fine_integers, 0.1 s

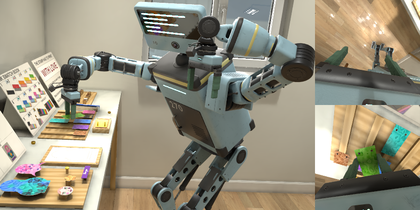R 547 -316 874, 1 0 -100, 7 -100 0, 53. L 327 338 1135, 0 0 -100, 0 -100 0, 110. Base. Camera 1059 1113 1378, -56 -78 -28, -82 56 7
54696,-31626,87367,-31393,-1111,-158,5323,32691,33828,113452,31391,2,-4,11000,0,0,0

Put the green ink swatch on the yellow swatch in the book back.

49820,-29093,87396,-30669,-6689,-37,4868,32690,33836,113462,31395,1,2,11000,5,-1,1
